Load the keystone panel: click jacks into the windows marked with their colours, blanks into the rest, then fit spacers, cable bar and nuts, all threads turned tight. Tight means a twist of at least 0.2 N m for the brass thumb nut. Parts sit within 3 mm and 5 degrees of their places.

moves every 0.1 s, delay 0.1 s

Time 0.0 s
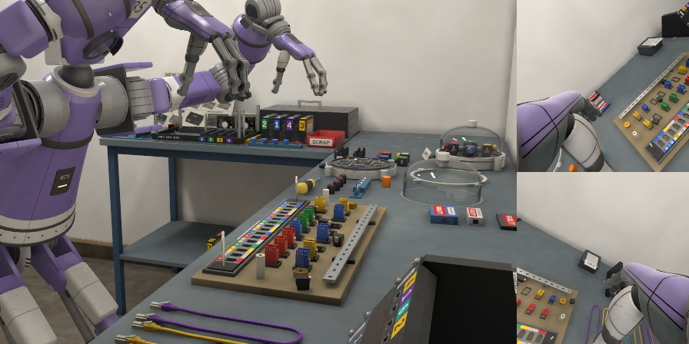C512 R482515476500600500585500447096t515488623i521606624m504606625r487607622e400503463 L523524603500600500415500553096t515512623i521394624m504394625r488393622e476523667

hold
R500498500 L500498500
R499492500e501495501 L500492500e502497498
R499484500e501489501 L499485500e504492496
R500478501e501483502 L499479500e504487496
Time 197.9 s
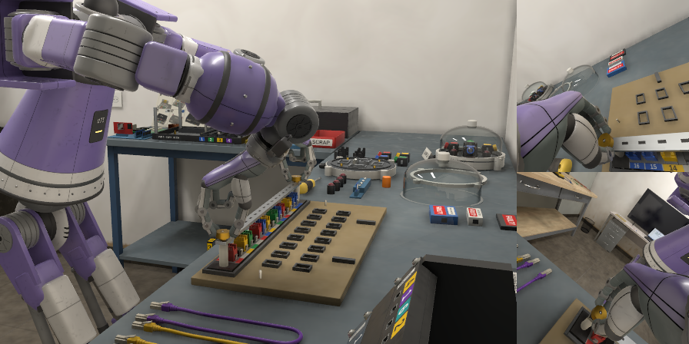C512 R485573482495600501405495531018t514530624i524563625m506562625r490540564e448501462 L522573587505600500400505496018t515470624i524437625m506438625r490460566e490513658

R499500499500553500500t503517495r500500497e468502478 L500500501500554500500r500500497
R499500499501547500500r500500497 L500500501499547500500t500483494r500500497e480479522
R499500500501542500500r500500497 L500500501499541500500t499483495e490478512
R499500500501537500500 L501500501499537501500t499484495r500500497
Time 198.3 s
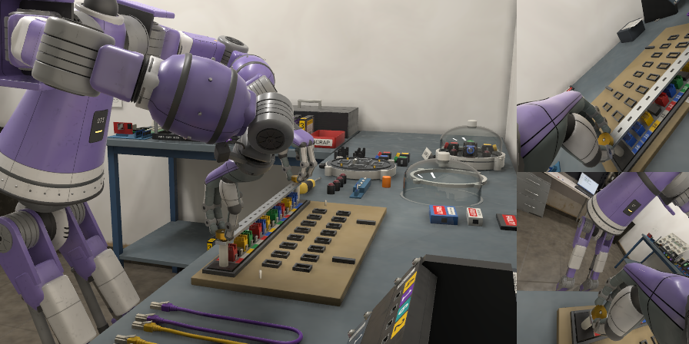C512 R485573481497600504451495587017t514530624i524562625m506562625r490540561e436502453 L522573587504600497425505565015t516468624i524437625m505439625r490460561e479504672

R499500500501532499500r500501497 L501500501499532501500e503488498
R499499500500530499500 L501499501500528500500r500499497
R499499500500528500500 L501499501500527499500
R499500500501529500500i498492498r500501498 L501500501500529500500
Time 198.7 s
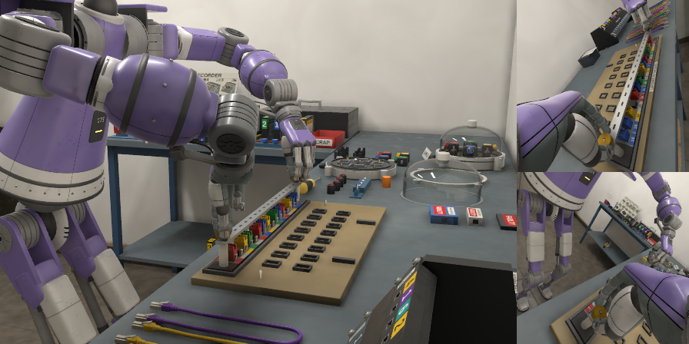C512 R485573481500600505496495600017t514530624i524562625m506562625r490541557e423502447 L522573587502600495462505592015t516469624i524437625m505439625r490459558e479498672

R499500501501532500500e469494491 L501500500500533500500t498484495r500499498e513500488
R499500501500535500500 L501499500500535500500
R499500500500535500500 L501499500500536500500
R499500500500533499500e473491496 L501499500500534500500
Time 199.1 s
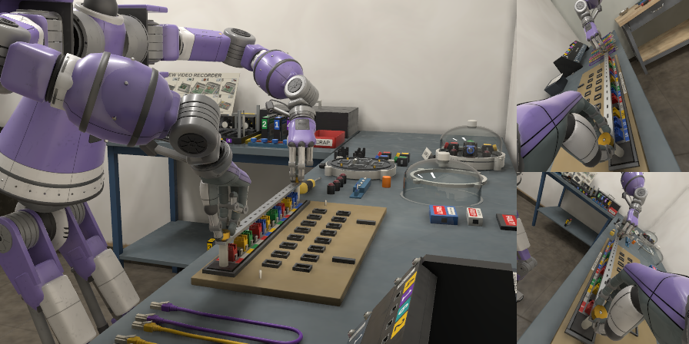C512 R485573481502600504544495590017t514531624i523563625m506562625r490542556e411500444 L523573587500600495509505599015t515468624i524437625m505439626r490458556e484499667

R499500501500532499500 L500499500500532500500
R499500501500531500500 L500499499500531500500
R499500501500529500500 L500499499501530501500e518501475
R499500501501528500500 L500499499501528501500
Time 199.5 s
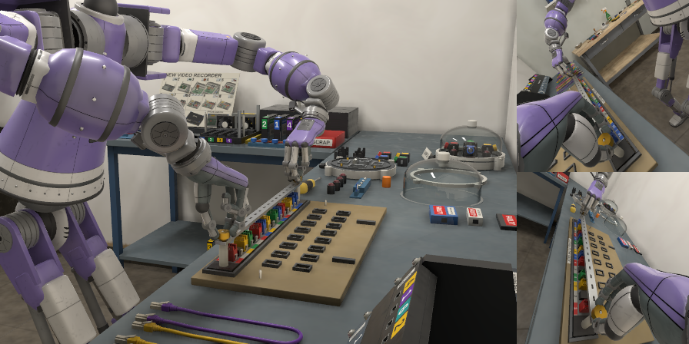C512 R485573481504600502580495560016t515531624i523563625m506562625r490542556e401497443 L523573587498600495555506584016t515469624i524438625m505438626r490458556e492502659

R499500501501527500500 L500499499501527500500
R499500501500527500500 L500499500500528500500
R499501501500529500500 L500499500500529500500
R500501501500535500500 L499499499501534500500e515498469
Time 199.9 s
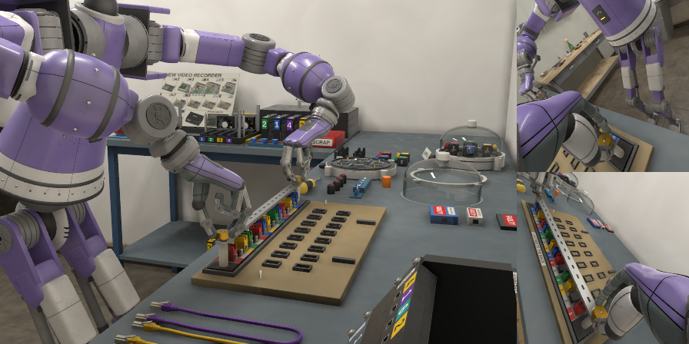C512 R484573481505600501597495524016t514531624i523563625m506562625r490542556e397497443 L523573587495600496583506555016t515469624i524438625m505438626r490458556e498503648

R500500501500539500500 L499499499501539500500
R500500501500544500500 L499499499501544500500
R501500501500551500500 L499499499500550500500t498484495m501509496r499499500e511497463
R501500501499555500500 L499499499500555500500
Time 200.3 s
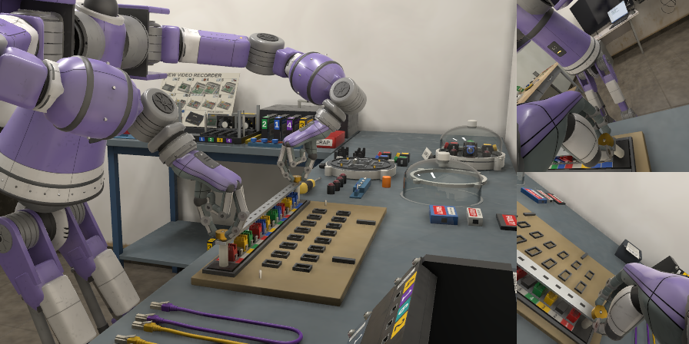C512 R484573482505600499593495463016t514531624i523563625m506562625r490542556e402502443 L523573587495600499600505497016t515469624i524438625m505439626r490458556e504503635

R501500501499556500500 L499499499501555499500e506492473
R501500501499552500500t502508498i499496499m500496499 L499499499501552499500t499491497i499504498m500504498
R501500501499542501500t500501500i500501500m500501500e541513518 L500499499501542500500t501500500i499500500m499500500r501501500
R500500501499529501500t500499500 L500499499501529500500t500501500i500499500m499499500
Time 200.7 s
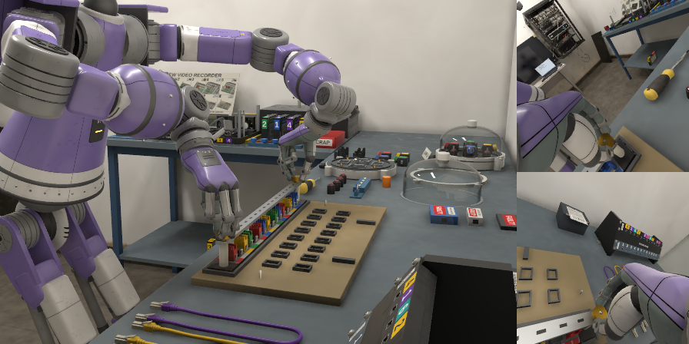C512 R485573482504600496540495409017t514530624i523563625m506562625r490542556e424509449 L523573587496600503569505428017t514470624i524438625m507438626r489457556e507500623

R500500500499513501500t501499500i500502500m500501500 L500499499501512499500t500501500i500499500m499499500
Rt501498500i500502500m500501500 Lt499502500i500499500m500498500
Rt501498500i500503500m500502500 L500500500500500500500t500503500i500498500m500498500
Rt500497500i500503500m500503500 Lt500504500i500495500m500494499r500501504
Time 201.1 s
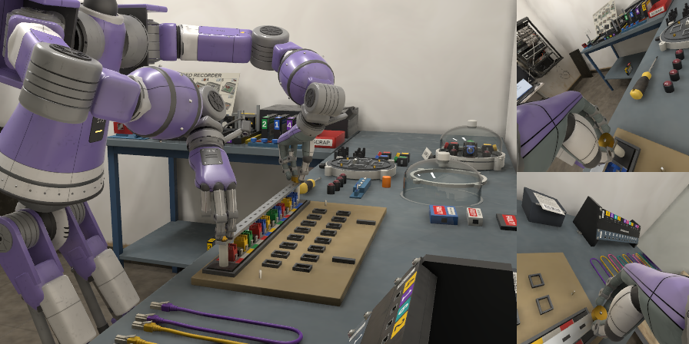C512 R485573482502600494523494403022t514528624i523565625m506565626r490542556e432511452 L523573587497600505555505417021t515472625i524435625m506436626r490458556e507499621

Rt500498500i500503500m500504500r500499503 Li500495500m501494499r500501505
Rt501499500r500499505 Li500498500m501496500r500501507
R500500500500492500500r500499505 L500500501500493500500m501499500r500501506
R500500500500479500500t501499500r500499506 L500500501500481500500m500501500
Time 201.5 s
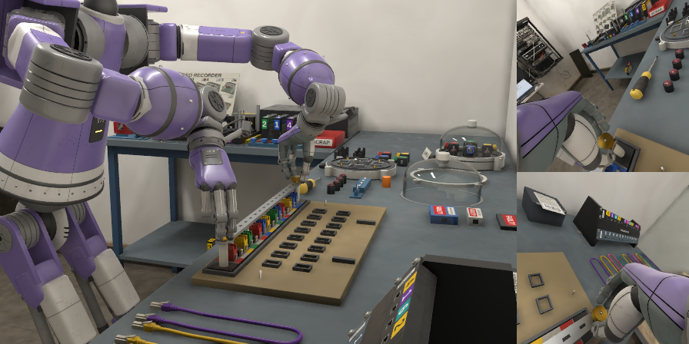C512 R485573482502600494525494403028t514526624i523568625m506569626r490541559e432511453 L523573587497600505556505417030t515475624i524431625m506430625r490459562e507499621

R499500500500466500500m501500500r500499505 L500500501500467500500r500500503e499504507
R499500499500454500500e456483481 L500500500500456500500
R499500499500447500500r500500502 L500500500500451500500
R499499500500444500500 L500500501499448500500e493505529
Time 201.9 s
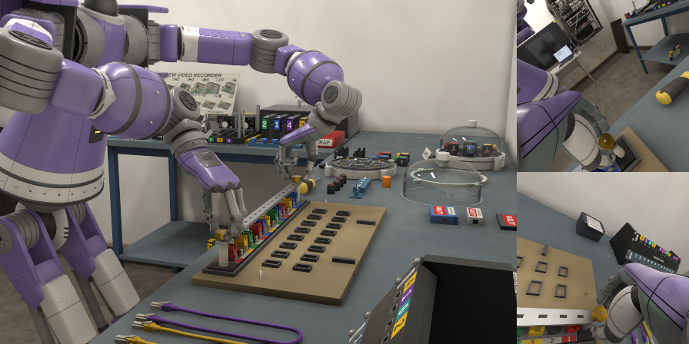C512 R485573482504600496573494432029t515525624i523568625m507569626r490540565e420506447 L523573587495600503591505458029t515475624i524431625m506431625r490460566e506501625

R498499500501448500500 L500500502499451500500
R499499499501455500500 L501499501500459500500
R500500499501459500500e481487498 L500500501500463500500e490499529
R500500499501465500500 L500500500499468500500
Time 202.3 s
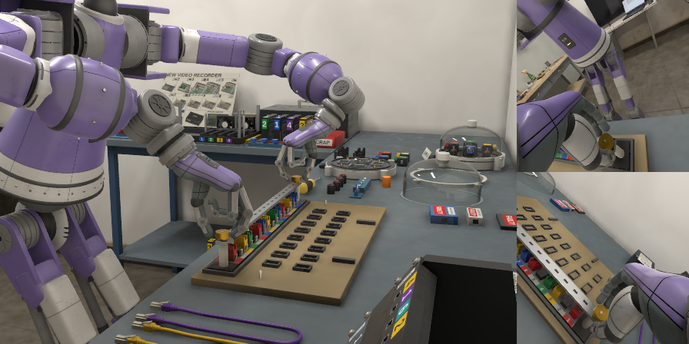C512 R484573482505600499600495499029t515525624i523568625m507569626r490540566e399501443 L523573587495600499596505526029t515475624i524431625m506431625r490459566e503503637

R501499498501471499500 L500500501499472500500
R500500499501474500500 L500500501500476500500
R501500499500474500500 L500500501500476500500
R501500499499474500500 L500500500500476500500e488496521
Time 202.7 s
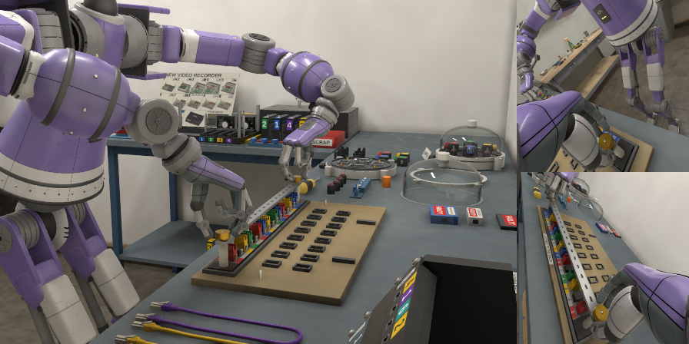C512 R484573482505600502590495543029t515525624i523568625m507569626r490540566e398496443 L523573587496600497577505563029t515475624i524431625m506431625r490459566e498502648

R501500499500472500500e508506500 L499500500499474500500
R500499500500470500500 L499500501499472500500
R500500501500469500500 L500500501500472500500
R501499501500463500500 L500500501500467500500
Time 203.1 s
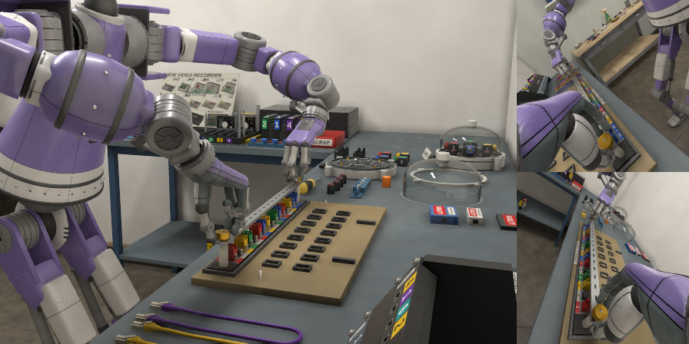C512 R484573481503600503565495576029t515525624i523568625m507569626r490540566e402498443 L523573587498600495546505589029t515475624i524431625m506431625r490459566e492501658

R501500500501454500500 L500501501500457500500e476491527
R501500501501455500500 L499500501500458500500
R501500501500463500500 L499499500500466499500
R500501500499469500500 L499500500500471500500
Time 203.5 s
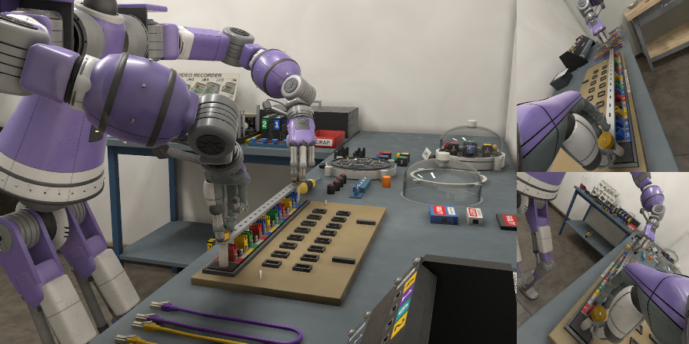C512 R485573482501600506508494600029t515525624i523568625m507569626r490540566e416501445 L523573588501600495490505599029t515475624i524431625m506431625r490459566e483498668

R500500499499471500500 L499500499499472500500
R500500500500471500500 L499500499499472500500e492506506
R501500500500471500500e528499512 L499500500500472500500
R501500500499471500500 L500500500500472500500e495513503
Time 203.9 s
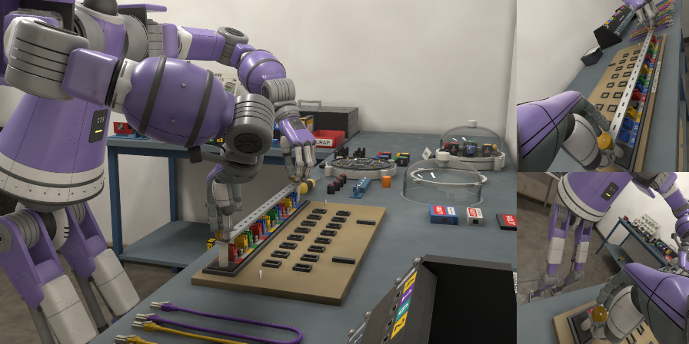C512 R485573482499600506464494593029t515525624i523568625m507569626r490540566e428503450 L522573587502600496450505587029t515475624i524431625m506431625r490459566e479498672

R501500500499468500500 L501500499500469500500e498517500
R500501501499459500500 L501501500500461500500
R501500501499452500500t500502500i500497500m500496500 L501500500500454499500t500497500i500503500m500503500
R501500501499447500500t500504500i500495500m500494500e528496520 L501499499500449499500t500495500i500505500m500505500
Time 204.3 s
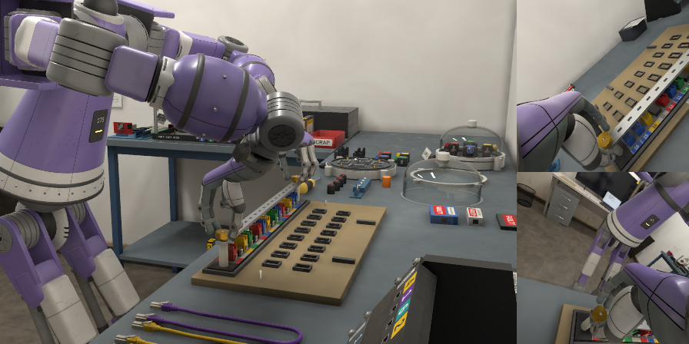C512 R485573482496600504420495560029t515525624i523568625m507569626r490540566e440502456 L522573587504600498414505550029t515475624i524431625m506431625r490459566e479504672

R501500501499447500500m500494500 L501499499500449499500t500495500i500505500m500505500
R500500501499454501500t500504500i500495500m500494499 L501499499500456499500t500495500i500505500m500505500
R500500500499467501500t500504501i500499500m500494500e509493508 L500500499501468500500t501500500i500505500m500505500
R500500499500494500500t500499500m500499499 L500501499501495500500t501500500i500505500m500505500
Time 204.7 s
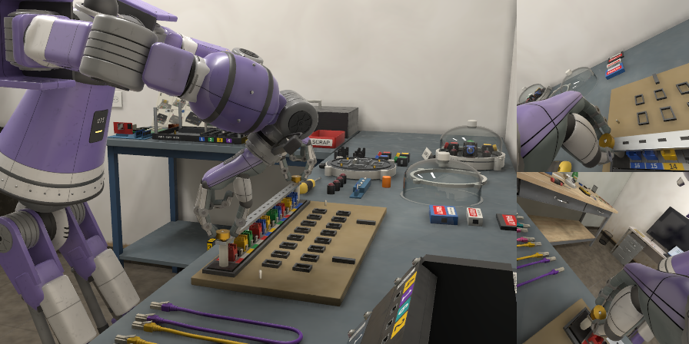C512 R485573482494600500400494493019t515529624i523564626m507562626r490540566e449501463 L522573587506600500401506484019t514471625i524437626m506437625r490459566e489513659

R501500499500521499500t500506498i500496498m500497498 L500501500501520500500t502495499i499502499m500501499
R500501499500541499500t501513496i499492498m499493497r500500497 L499501500501538501500t501487497i499504498m500503498r500500498
R500500499500551500500t502517495i499490497m499490496e483505486 L499501500501547501500t501480494i498507497m500505497r500500497e474478534
R500500499501555500500r500500497 L500500501500551500500t501480494i498510497m500507497
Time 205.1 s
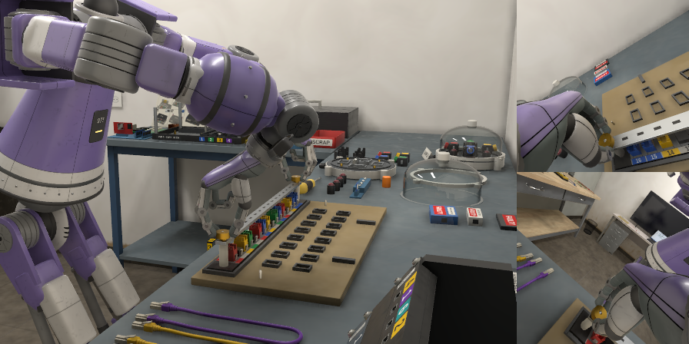C512 R485573482495600501404495528017t514530624i524563625m506561625r490540564e448502462 L522573587505600499402505519017t514470625i524437625m506438625r490459565e486511664

R500500499501552500500t503517495i499491497m500491496r500500497 L500500501499549501500t501482494m500508497r500500497
R499500499500544500500e471500481 L500500500499541500500r500500497e490483511
R499500499500535500500r500500497 L500500500499533500500e499482503
R499499499501531500500r500500497 L500500500500529500500r500500497
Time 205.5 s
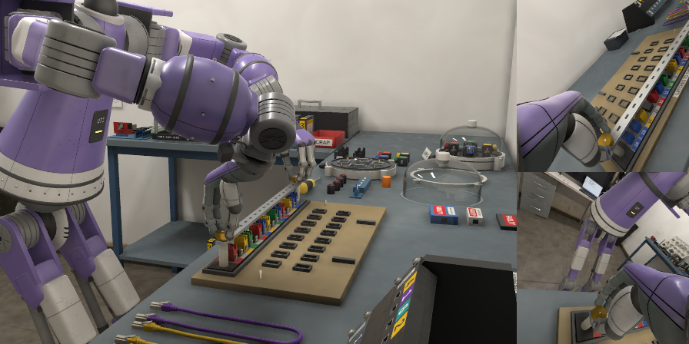C512 R485573482497600504446495584016t514530624i524562625m507561625r490540561e437503454 L522573587504600496434505575016t514468624i523437626m507438625r490459561e478502673

R499500499501529500500 L500500500500527500500
R499500500500529499500r500501498 L500500500500527500500r500499497e508492494
R499500500500529499500 L500500500500527500500
R499500500501529500500 L500500500500528500500
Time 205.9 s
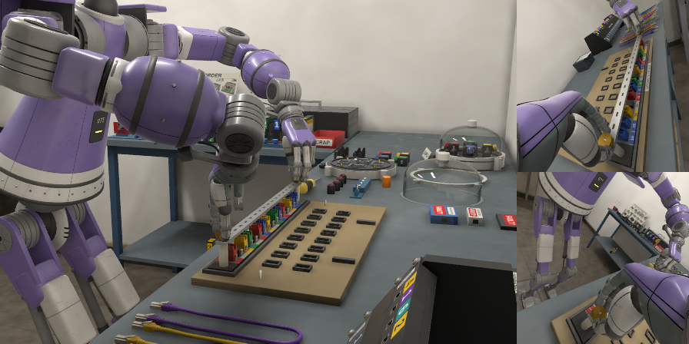C512 R485573481500600505488495599016t514531624i524562625m507561625r490541558e425503448 L522573587502600495470506595016t514468624i523437626m507438625r490459558e480498672

R499500500500532500500t504517494r500501499e469494491 L500500500500531501500r499499498
R498500500500542500500 L500500500500540500500
R498500500500547500500 L500499500500545500500e524505474
R498500500500541499500t504516495i498491497r499501499e468490495 L500499499500539500500
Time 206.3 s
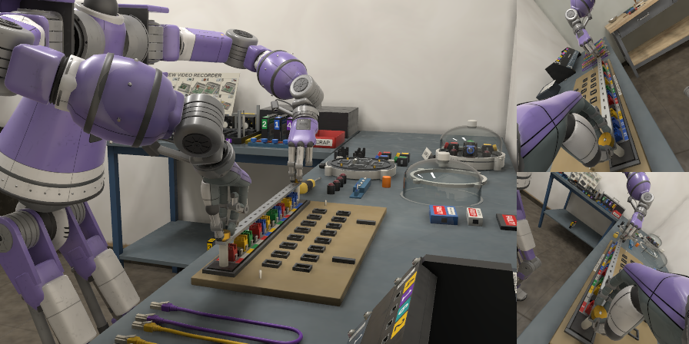C512 R485573481502600504542495591016t515531624i525562625m507561625r490542557e412501444 L523573587499600495522506597016t514468624i523437626m507438625r489458556e486500666

R499500500500534499500 L500499499500532500500
R498500500500530499500 L500499500500528500500
R498500501500529500500 L500500500500528500500
R498500501501528500500 L500499500501526500500
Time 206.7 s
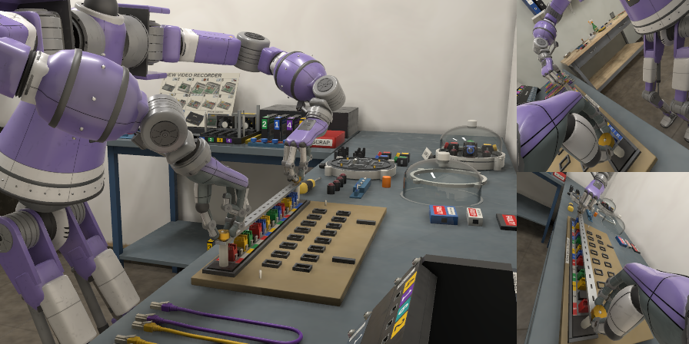C512 R485573481504600503581495558016t516531624i525563625m507561625r489543556e400497443 L523573587496600495565506575016t514469624i523437626m507438625r489458556e494501655

R499500501500527500500 L500499500501526499500e513499477
R499500502500527500500 L500500500500526499500
R499500502500530500500 L500500500500528500500
R499500502500536500500 L500499500501533500500t500484495r500499500e512499471
